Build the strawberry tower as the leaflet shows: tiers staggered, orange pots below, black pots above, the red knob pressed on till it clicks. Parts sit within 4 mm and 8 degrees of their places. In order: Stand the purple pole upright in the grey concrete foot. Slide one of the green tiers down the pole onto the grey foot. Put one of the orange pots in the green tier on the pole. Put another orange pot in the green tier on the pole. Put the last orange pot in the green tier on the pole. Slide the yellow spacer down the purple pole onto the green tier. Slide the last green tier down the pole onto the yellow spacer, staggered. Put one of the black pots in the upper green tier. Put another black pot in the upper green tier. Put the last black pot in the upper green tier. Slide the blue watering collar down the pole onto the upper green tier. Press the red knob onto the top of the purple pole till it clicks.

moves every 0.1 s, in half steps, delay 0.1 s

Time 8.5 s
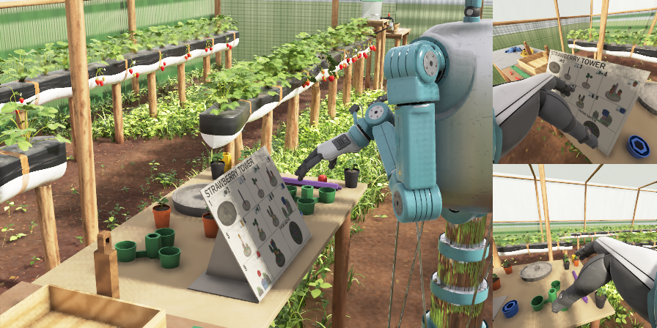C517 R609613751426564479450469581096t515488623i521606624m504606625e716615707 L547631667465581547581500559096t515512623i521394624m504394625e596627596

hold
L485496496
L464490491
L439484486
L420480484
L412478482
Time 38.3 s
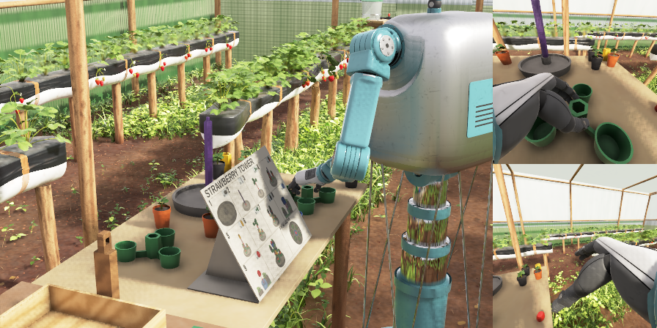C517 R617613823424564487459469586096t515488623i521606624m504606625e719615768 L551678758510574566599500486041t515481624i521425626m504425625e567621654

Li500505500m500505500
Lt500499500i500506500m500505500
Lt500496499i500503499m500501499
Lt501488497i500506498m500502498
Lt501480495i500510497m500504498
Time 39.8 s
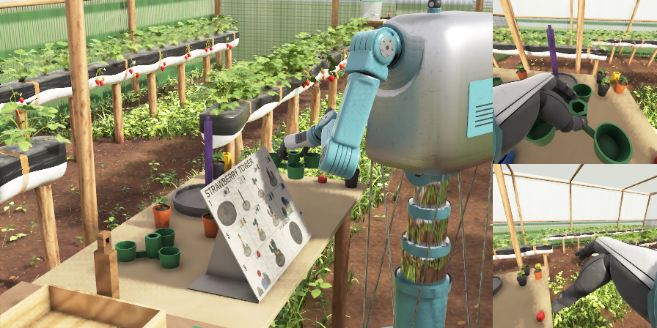C517 R617613823424564487459469586096t515488623i521606624m504606625e719615768 L538647764498574567600500504033t515477624i521430625m504429625e561621660

L435420532500476500500e474506579
L435420532500478500500e473500584
L438420532500478500500e475494588
L438422532500476500500e472488591
L435422532500476500500e469478591
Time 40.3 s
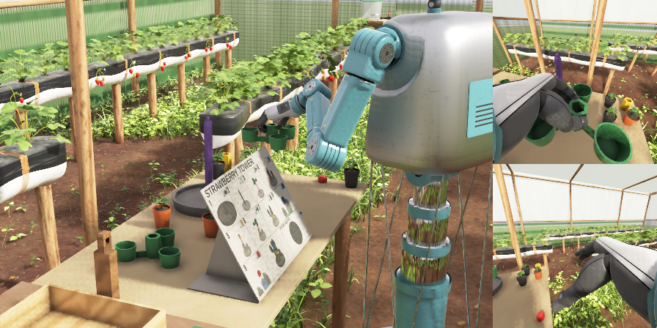C517 R617613823424564487459469586096t515488623i521606624m504606625e719615768 L521625773484574565597499525033t515477624i521430625m504429625e555622682

L435420532499476502500e466470591
L433420531500476503500e467462587
L433422528502476501500e465454580
L427426520500478500500
L418434508500478500500
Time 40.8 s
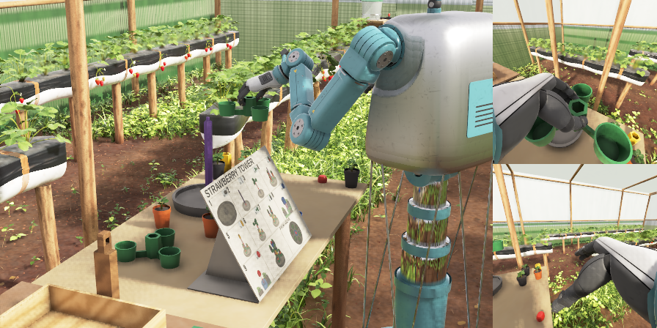C517 R617613823424564487459469586096t515488623i521606624m504606625e719615768 L502604781469574560589499546033t515477624i521430625m504429625e546613706

L413448493500478500500
L407464478502476501500
L407480462502476501500
L410496449502476501500e467480483
L416508442499478502500
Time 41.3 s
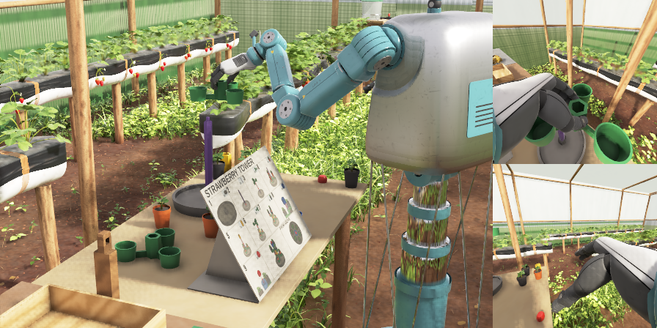C517 R617613823424564487459469586096t515488623i521606624m504606625e719615768 L478592777458574552577499564033t515477624i521430625m504429625e537602714

L426516439499480502500t503481496m501506499
L442518447500482500500
L460514464500486500500
L477508478
hold
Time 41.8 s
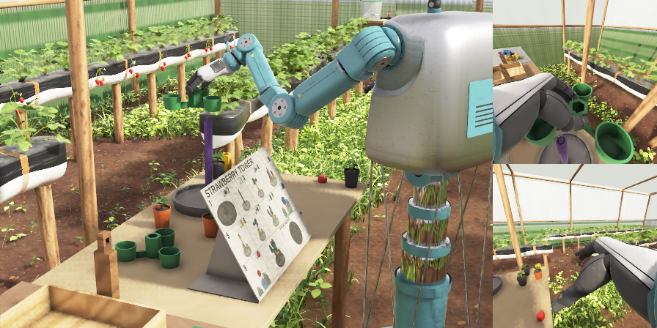C517 R617613823424564487459469586096t515488623i521606624m504606625e719615768 L460596763450575543565499576033t516477624i521430625m504429625e531600709

L498500499502498501500
L502500501
hold
hold
hold
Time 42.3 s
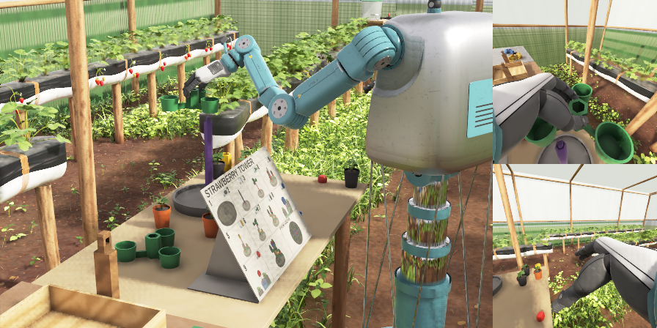C517 R617613823424564487459469586096t515488623i521606624m504606625e719615768 L458596762448574543563499577033t516477624i521430625m504429625e531600708

L517504496497502500500
L535508492496502499500
L546510488497502497500
L549512488497502497500e511520480
L539520490
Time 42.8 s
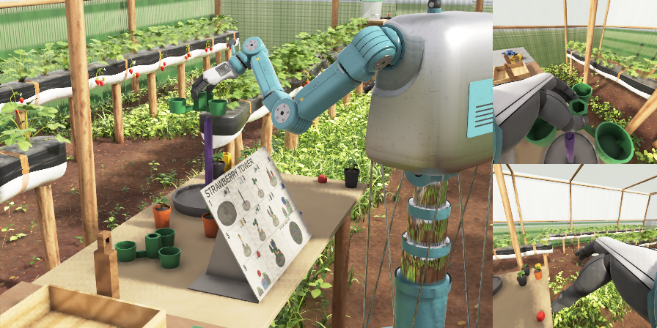C517 R617613823424564487459469586096t515488623i521606624m504606625e719615768 L466598760450575542564500576033t516477624i521430625m504429625e533603706

L525528492498502499500
L513530497498502499500
L506526499
L502516501
hold
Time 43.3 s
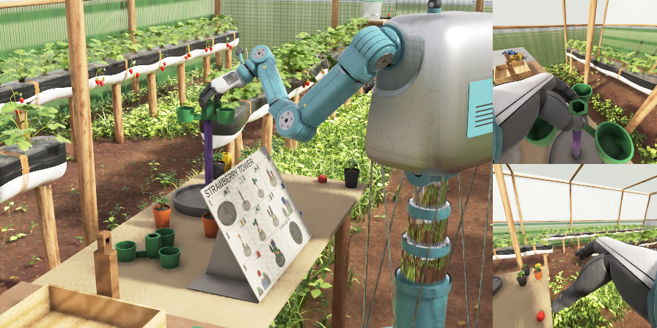C517 R617613823424564487459469586096t515488623i521606624m504606625e719615768 L471605759451576542565501576033t516477624i521430625m504429625e537608702

hold
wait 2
L498502499
L498504499
L498508499500498500500t501481495m500507498
L500508500
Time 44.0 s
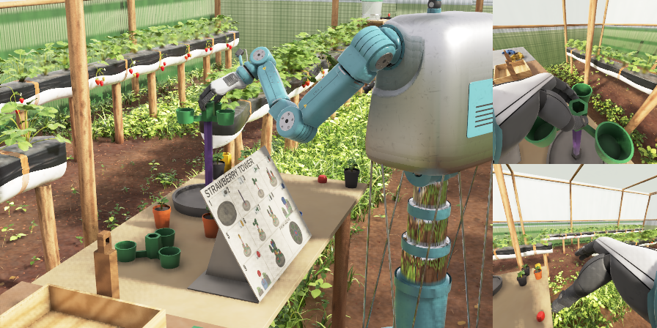C517 R617613823424564487459469586096t515488623i521606624m504606625e719615768 L471606759451576542565501576033t516477624i521430625m504429625e537608702

L500508500
L500508500
L500508500
L500508500
L500506500
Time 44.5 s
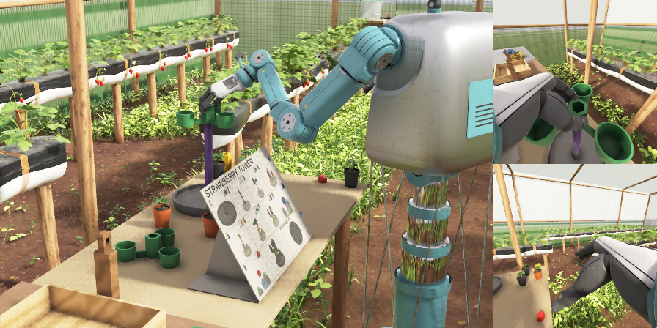C517 R617613823424564487459469586096t515488623i521606624m504606625e719615768 L471608759450576541565501576033t515477624i521430625m504429625e538609702

hold
hold
hold
L502522501
L502546501
L501566498
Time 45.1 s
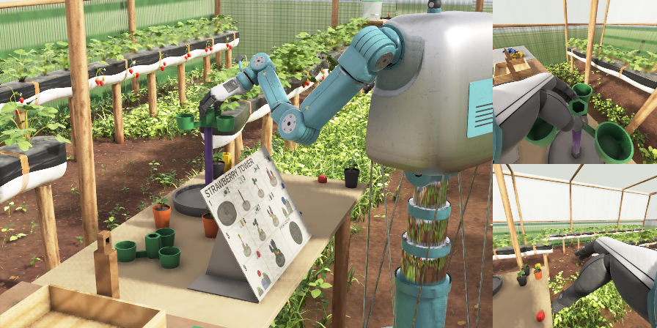C517 R617613823424564487459469586096t515488623i521606624m504606625e719615768 L471612759450576541565501576033t515477624i521430625m504429625e539610701

L500576500e519518477
L500580500e518516478
L498580499e517516483
L501580498
L500580500
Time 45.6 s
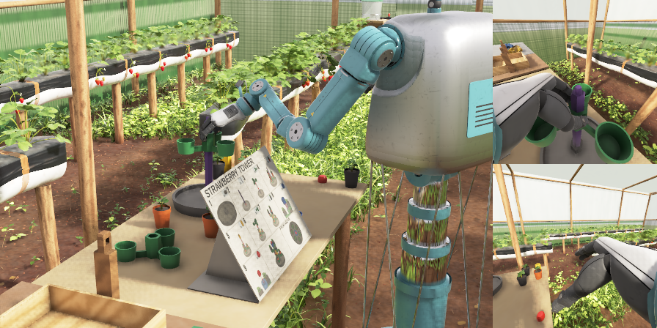C517 R617613823424564487459469586096t515488623i521606624m504606625e719616768 L471635759450576541565501576033t515477624i521430625m504429625e545616696

L500580500
L500580500
L503580500
L501574498
L500558500e503500503
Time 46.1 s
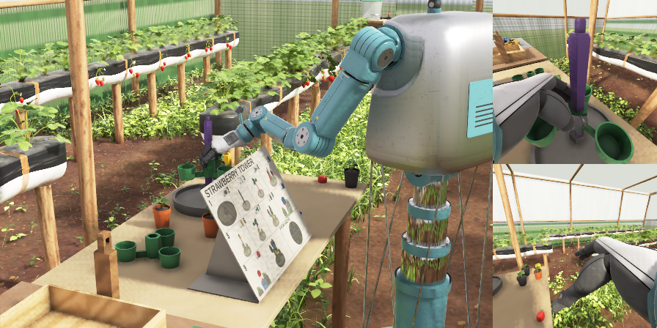C517 R617613823424564487459469586096t515488623i521606624m504606625e719616768 L471655759450576541565501576033t515477624i521430625m504429625e549618696

L500542500
L500528500
L502518501
L500508500
hold
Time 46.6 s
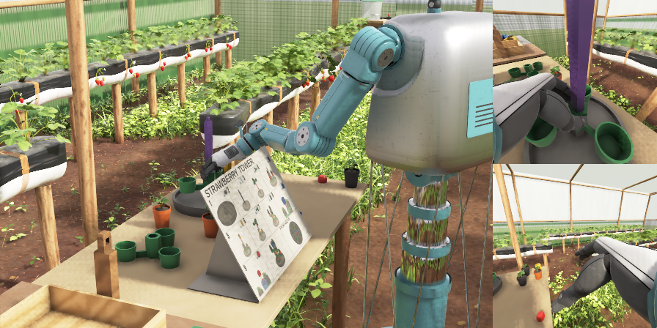C517 R617613823424564487459469586096t515488623i521606624m504606625e719615768 L471664759450576541565501576033t515477624i521430625m504429625e549618697

hold
L500502500t500491498i500506499m500503499
Lt499500500i500501500m500501500
Lt500501500i500499500m500499500
Lt500501500i500498500m500498500
Lt500501500i500498500m500497500
Lt500502500i500497500m500497500
Lt500508500i500492500m500492500
L501496498i500493500
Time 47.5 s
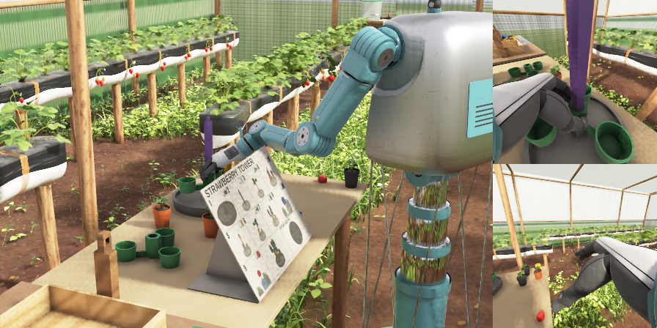C517 R617613823424564487459469586096t515488623i521606624m504606625e719615768 L471664759450576541565501576039t515480624i521426625m504426625e549618697

L510478490
L521458481502502501500
L531436466502506501500
L532422454500512500500e502508422
L521416440498520499500e489496403
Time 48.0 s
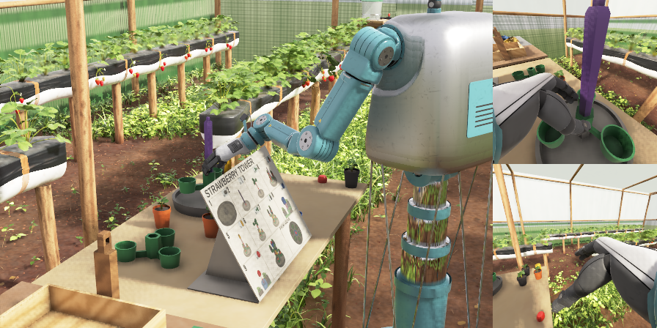C517 R617613823424564486459469586096t515488623i521606624m504606625e719615768 L475655755451576543566501575053t515487624i521419625m504419625e551620690

L509416430498528499500e480484388
L498416423500532500500e476470382
L492416421500532500500
L492418421500532500500
L494420422500532500500
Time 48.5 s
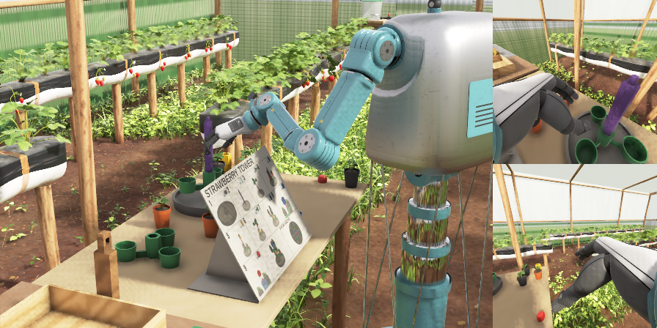C517 R617613823424564486459469586096t515488623i521606624m504606625e719615768 L478633736463576553582501557053t515487624i521419625m504419625e546615661

L495420421500532500500
L495420421498534499500
L502424419498532499500
L510428415501532498500
L521438411501532498500
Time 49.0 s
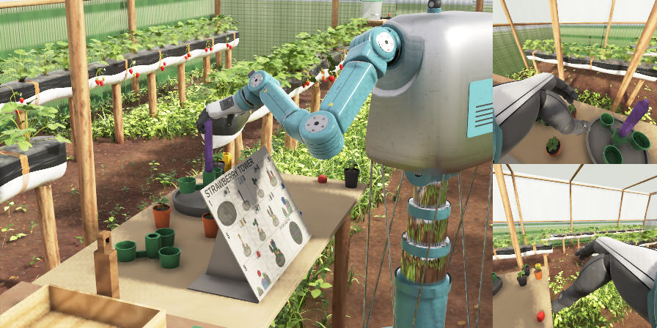C517 R617613823424564486459469586096t515488623i521606624m504606625e719615768 L478612715481577561596500529053t515487624i521419625m504419625e547597633

L531446409500530500500
L543460413500530500500
L549472421500528500500
L541484441500522500500
L529494462500514500500e541492485
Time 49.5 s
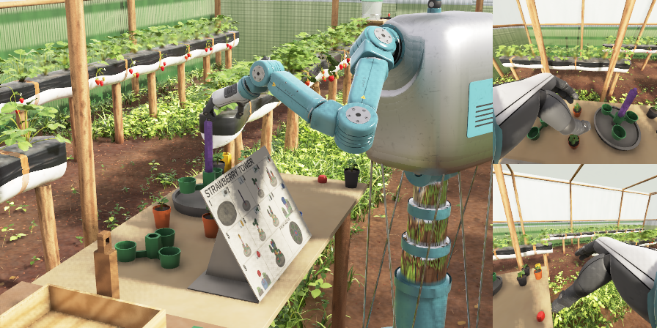C517 R617613823424564487459469586096t515488623i521606624m504606625e719615768 L488599692499577564600500501053t515487624i521419625m504419625e566590619

L515500481500508500500
hold
hold
hold
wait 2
B501501504
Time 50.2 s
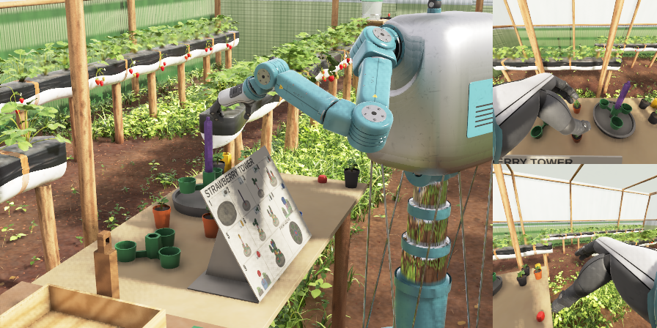C517 R617613823424564487459469586096t515488623i521606624m504606625e719615768 L492598687504577564600500494053t515487624i521419625m504419625e571589617

B502503511
B504505519
B505506527
B507508534
B508510541
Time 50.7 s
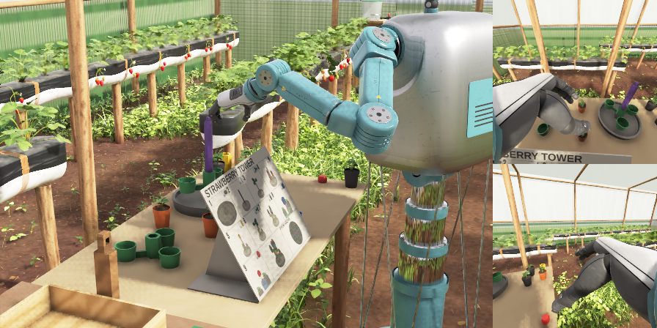C517 R609613821425564482454469583096t515488623i521606624m504606625e713615773 L491598679500577564600500499053t515487624i521419625m504419625e574589613

B509511548
B510513554
B512515559
B513516564
B513517569
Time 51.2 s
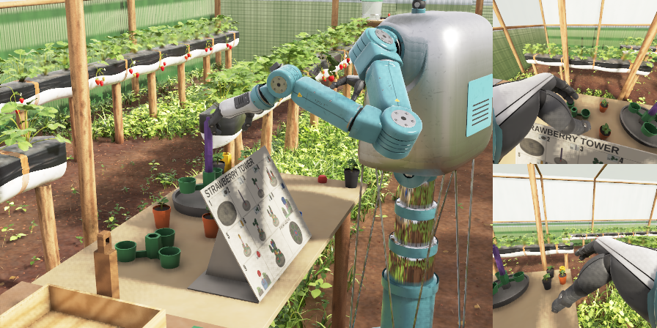C517 R579613813430564468439469573096t515488623i521606624m504606625e691615786 L491598651488576563598500519053t515487624i521419625m504419625e585589603

B513518573
B514518576
B514519578
B515520579
B515520580
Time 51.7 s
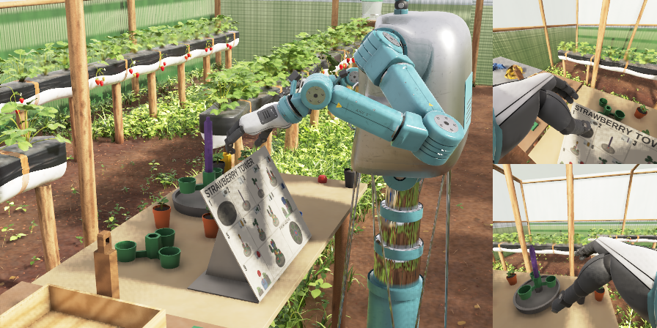C517 R539613791442564450421469552096t515488623i521606624m504606625e654615797 L501598611470577557589500546053t515487624i521419625m504419625e605589591

B515520580
B515519580
B514519578
B514519576
B514518573
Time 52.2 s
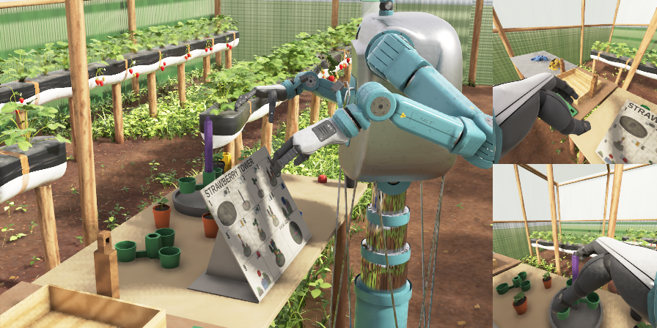C517 R505613756460564434408469525096t515488623i521606624m504606625e613615796 L524598572454576545570500571053t515487624i521419625m504419625e629589585

B513517569
B512516565
B511514560
B510513554
B509512548
